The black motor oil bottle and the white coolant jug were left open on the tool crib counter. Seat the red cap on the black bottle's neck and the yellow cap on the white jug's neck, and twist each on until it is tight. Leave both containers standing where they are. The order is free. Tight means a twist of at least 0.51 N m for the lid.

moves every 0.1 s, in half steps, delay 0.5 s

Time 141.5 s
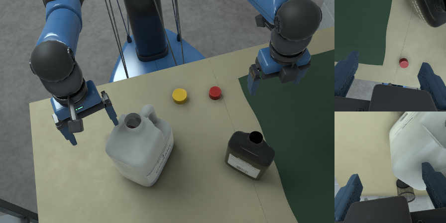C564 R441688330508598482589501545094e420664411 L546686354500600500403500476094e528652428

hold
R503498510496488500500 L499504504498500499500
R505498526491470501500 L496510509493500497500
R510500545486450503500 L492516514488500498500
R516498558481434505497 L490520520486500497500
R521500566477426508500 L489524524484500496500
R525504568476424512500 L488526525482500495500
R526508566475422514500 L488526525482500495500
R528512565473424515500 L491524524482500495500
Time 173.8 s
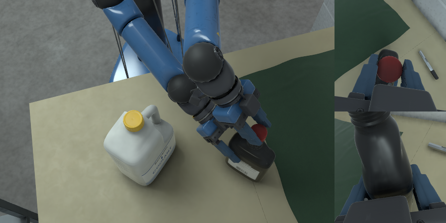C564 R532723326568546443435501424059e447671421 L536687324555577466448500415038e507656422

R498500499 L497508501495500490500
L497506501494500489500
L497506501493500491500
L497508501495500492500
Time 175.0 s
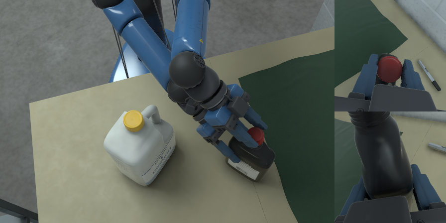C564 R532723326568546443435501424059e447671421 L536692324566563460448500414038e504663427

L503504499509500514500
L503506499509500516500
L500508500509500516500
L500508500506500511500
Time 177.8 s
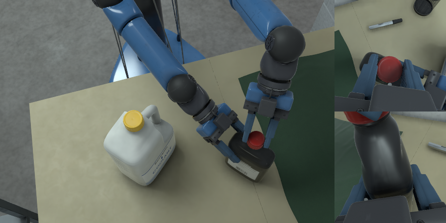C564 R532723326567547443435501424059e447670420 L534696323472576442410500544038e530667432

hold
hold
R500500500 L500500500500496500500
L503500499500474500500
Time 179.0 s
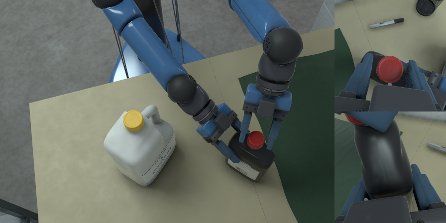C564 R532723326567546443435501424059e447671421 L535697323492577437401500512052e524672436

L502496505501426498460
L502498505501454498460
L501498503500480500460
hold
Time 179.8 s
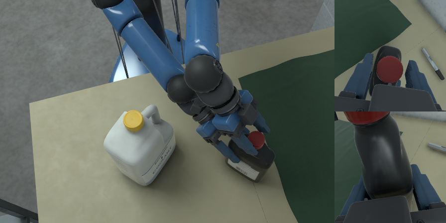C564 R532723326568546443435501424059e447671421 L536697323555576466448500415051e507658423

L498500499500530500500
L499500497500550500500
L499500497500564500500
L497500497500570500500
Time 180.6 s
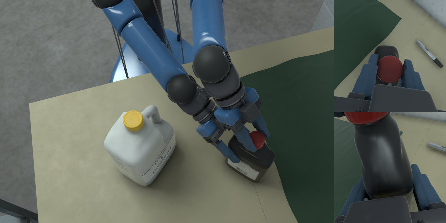C564 R532723326567546443435501424059e447671421 L536697323543577452426500433038e510666428

L496500500500572500500
L496500500500570500500
L496500500501570498500
L496500500501562498500
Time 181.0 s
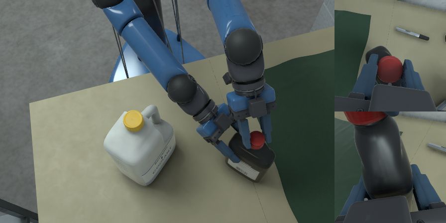C564 R532723326567547443435501424059e447671421 L535697323508576436401500488038e519674436

L497500501500550500514
L497500501500532500500
R500500500
hold
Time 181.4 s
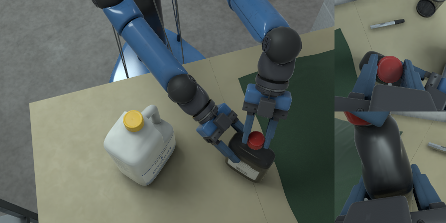C564 R532723326567547443435501424059e447671420 L534697323473576441409500541038e529668433

hold
hold
hold
L503500499500480500500
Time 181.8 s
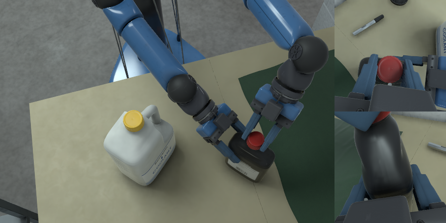C564 R532723326567547443435501424059e447671421 L533697323459576450422500563048e533660428

L503500499500454500500
L503502499501430498500
L505500498500410500500
L507500498500400500500
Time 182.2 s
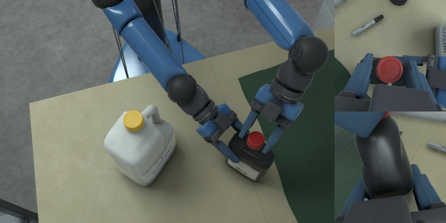C564 R532723326567547443435501424059e447671421 L533697323460576450422500563052e533660428

L507500498500400500500
L506498500500400500500
L507498503501398498500
L505498504501404498500
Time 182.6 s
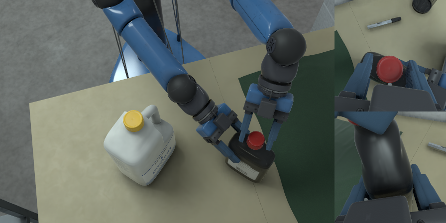C564 R532723326567547443435501424059e447671420 L534697323489577437402500517052e524672435

L503498503499420497500
L503498503501444498460
L502498505500474500460
L501498503500494500460
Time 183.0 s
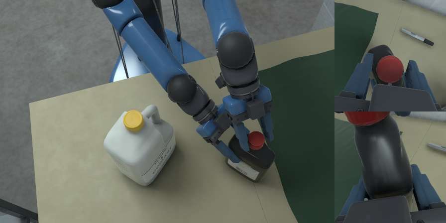C564 R532723326567547443435501424059e447671420 L536698323535577447417500444052e513670432

hold
L500498500500500500460
L500500500500500500490
L500500500500500500490
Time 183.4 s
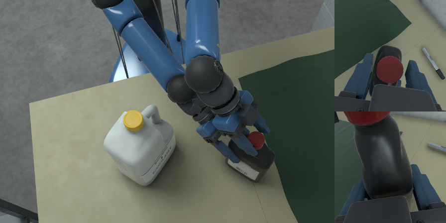C564 R532723326567547443435501424059e447671421 L537697323555576466448500415052e507658423

L500500500500500500490
hold
hold
hold
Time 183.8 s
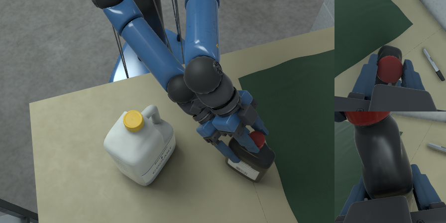C564 R532723326567547443435500424059e447671421 L537697323555576466448500415039e507658423

hold
hold
hold
hold
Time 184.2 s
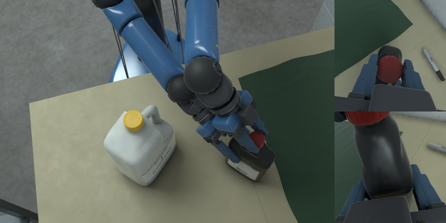C564 R532723326567547443435500424059e447671421 L537697323555576466448500415039e507658423

L501498503
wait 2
L500498500500516500500
L500498500500534500500
L498498499500548500500
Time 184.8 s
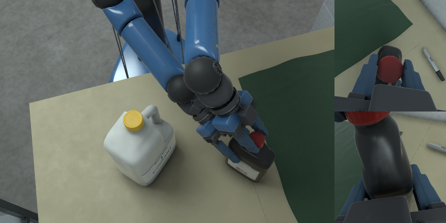C564 R532723326567547443435500424059e447671421 L537697323555576466448500415039e507658423

L498498499502556501500
L496500499502560501500
L496500499501562498500
L496500499501564498500
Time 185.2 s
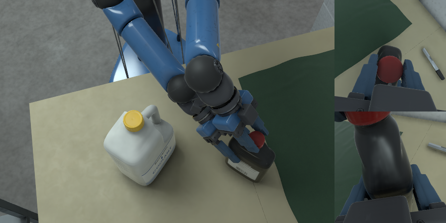C564 R532723326568547443435500424059e447671421 L537697323552576462441500419039e509663427

L496500499502562501500
L498500499502552501500
L497498501501540498500
L497498501501522498500
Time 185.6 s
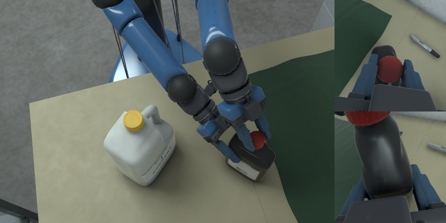C564 R532723326567547443435500424059e447671421 L536697323531576443413500451039e514673434

L500498500502510501500
hold
hold
L499498502500518500500
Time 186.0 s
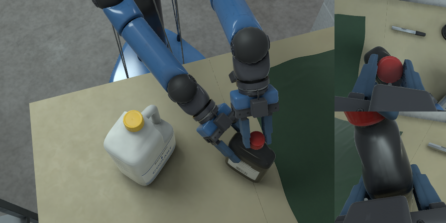C564 R532723326567547443435500424059e447671421 L535697323506576435400500491039e520674437

L497498501500534500500
L497498501502542501500
L497500501502544501500
L497500501502544501500
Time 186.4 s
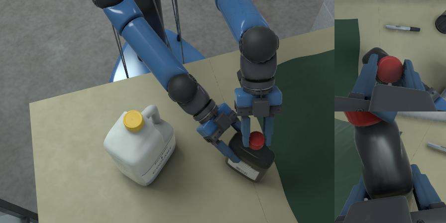C564 R532723326567547442435500424059e447671421 L535697322502576435400500497039e521674436

L497500503501544498500
L499500504501544498500
L498500506502546501500
L499500504503538499500
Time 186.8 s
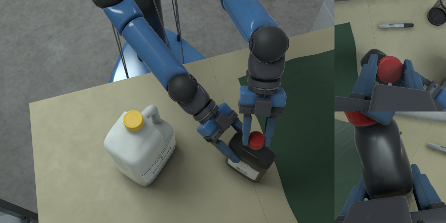C564 R532723326567547442434500425059e447671421 L535697322488576436402500518039e525672435

L497500501501528498500
L497500501500522500500
L497500501500520500500
L496500500500520500500
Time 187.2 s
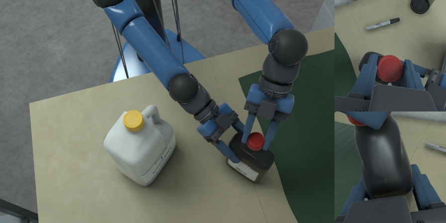C564 R532723326566546441433501426059e447671421 L534697323471576442410500544039e530666432

L496500500500520500500
L497500503500516500500
R501500503500496500490
R501500503500496500490 L497500503
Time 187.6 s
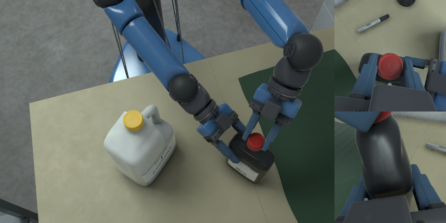C564 R532723326566546440433501426059e447670421 L534697323463577447418500557039e532662429

R502500501502496501490
hold
hold
R503500503
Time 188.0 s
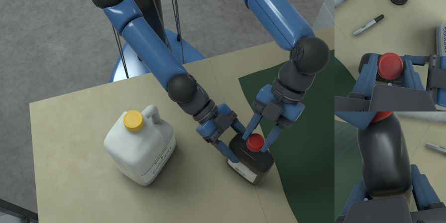C564 R532723326566546441434500425058e447671421 L534697323460576450422500563038e534660428

L496500505500506500500
hold
hold
hold
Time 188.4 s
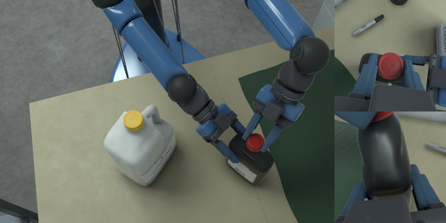C564 R532723326566546441434500425057e447671421 L534697323459576450423500563038e534660428

L500500500500500500500
hold
hold
hold
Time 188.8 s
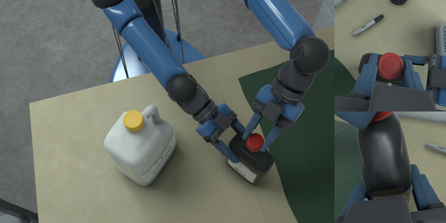C564 R532723326566546441434500425057e447671421 L534697323459576450423501563038e534660428

L500500500500500500500
hold
hold
hold
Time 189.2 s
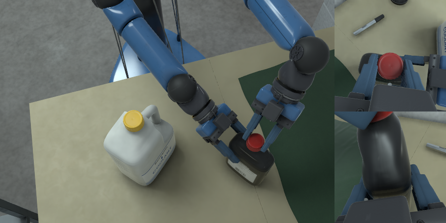C564 R532723326567546442434500425057e447671421 L534697323460576450422500563038e534660428

L500500500500500500500
hold
hold
hold
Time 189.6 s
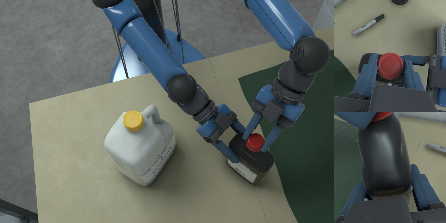C564 R532723326567546442434500425057e447671421 L534697322460576450422500562038e534660428

L500500500500500500514
hold
hold
hold
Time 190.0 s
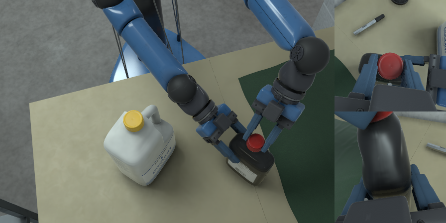C564 R532723326567546442434500424057e447671421 L534697322460577450422500562038e534660428

hold
hold
hold
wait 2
L501498503500488500500
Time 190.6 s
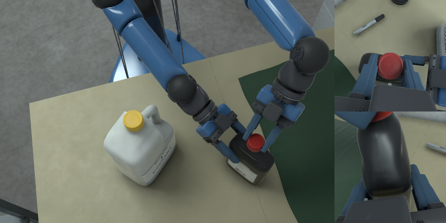C564 R532723326567546442434500424057e447671421 L534697322460577450422500562038e534660428

L502498501500466500500
R501500503 L502500501500442500500
L504500500500424500500
L506500500500418500500
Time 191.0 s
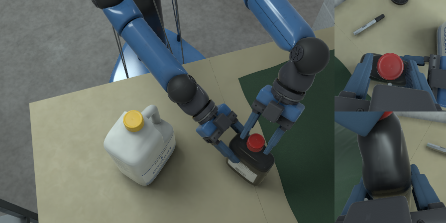C564 R532723326567546442435500424057e447671421 L534698322460577450422500562052e534660428

L506500500498418499500
L504500500498428499500
L504498500500444500460
L504498501500468500460
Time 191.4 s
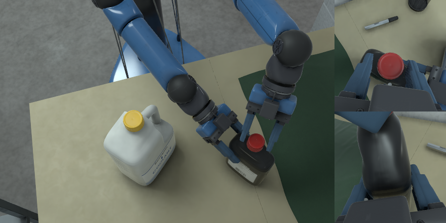C564 R532723326567546442435500424057e447671421 L535698322483577438404500526052e526671434

L502500501500488500460
L504502501501498498460
L504502501501500498490
L504502501501500498490
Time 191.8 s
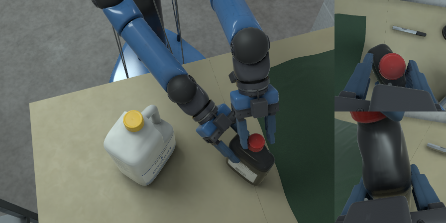C564 R532723326567546442435500424057e447671421 L536697322517576438404500473052e518674436

L504502501500500500490
hold
hold
hold
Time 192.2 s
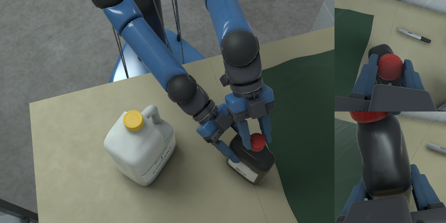C564 R532723326567546442435499424057e447671421 L536697322520576438405500469038e516673435

hold
hold
hold
L504502501503514499500
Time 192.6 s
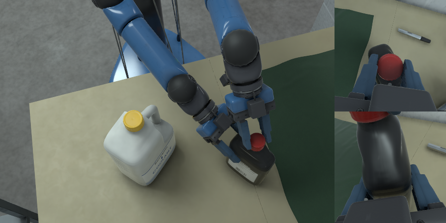C564 R532723326567546442435499424057e447671421 L536697322520576438405499469038e517674436

L502502501503528499500
L502502501501538498500
L502502501501542498500
L502502501501534498500
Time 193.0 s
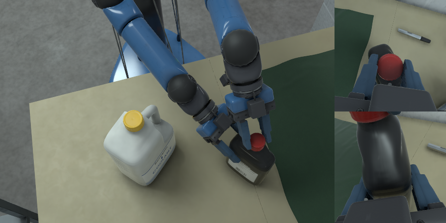C564 R532723326567546442435499424057e447671421 L536697322520576438405499469038e517674436

L500502500500526500500
R500502500500500500500 L500502500502494501500
hold
hold
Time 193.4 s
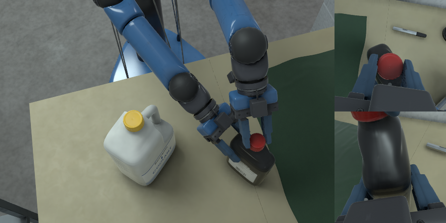C564 R532723326566546440433500426057e447671421 L535697322508576436401500487039e520674436

R501500498
L500500500500500500500
R501500498500500500537 L498500499500500500528
hold
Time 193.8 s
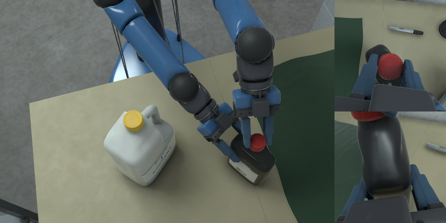C564 R532723326566546441433500426057e447671421 L536697322508576435401500488038e520674436

hold
hold
R501500498
hold
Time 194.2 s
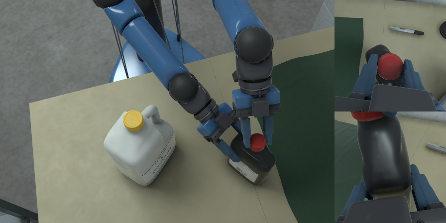C564 R532723326566546441433500425057e447671421 L536697322508576435401500488038e520674436

hold
hold
R493498506 L500490504
R478498519 L499474513
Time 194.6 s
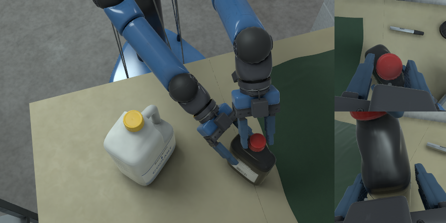C564 R532723326566546441433500425088e447671421 L535697322508576435401500488063e520674436

R461496534 L498462521
R450492545 L497458525
R450490547 L495462524
R456492541 L496472522
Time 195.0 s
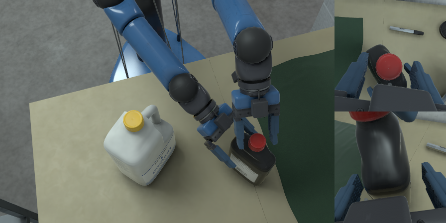C564 R532723326566546441433500425094e446672422 L535697322508576435401500488066e520674436

R473496526 L498484516
R489498511 L502494507502500501500
L502500501
hold
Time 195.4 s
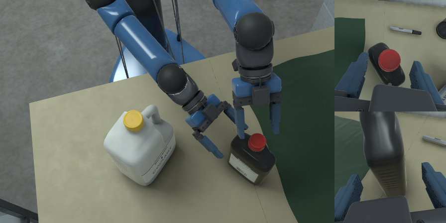C564 R522722335566546441433500426094e436686434 L535688327508576435401500488066e520676438

hold
hold
hold
L497498501
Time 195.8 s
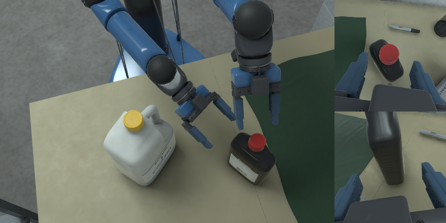C564 R518721339566546441433500426094e432689438 L535686329508576436401500488066e520676438

L497498501
R502500501
hold
hold
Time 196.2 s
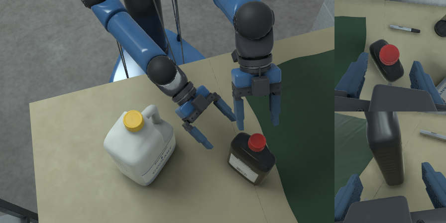C564 R518721339566546441433500425094e432689438 L535686329508576436401500488066e520676438

hold
hold
hold
hold
